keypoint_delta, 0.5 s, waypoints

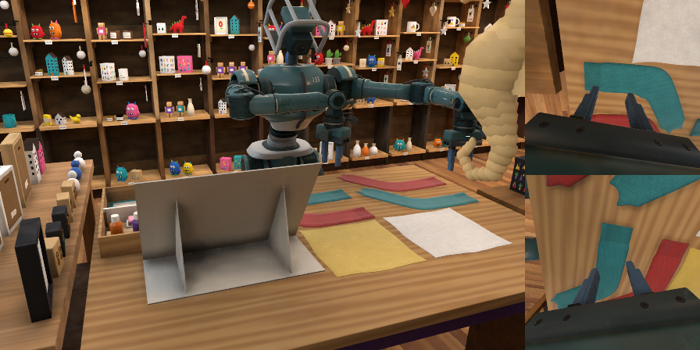R 231 428 1363, -1 100 0, 67 1 -75, 46. L 644 435 1315, -1 100 -5, -99 -1 -15, 47. Base. Camera 560, 0 33 94, 100 1 0

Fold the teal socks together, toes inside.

R589530520495500493509500507 L525550505506501502494499518 B500500500
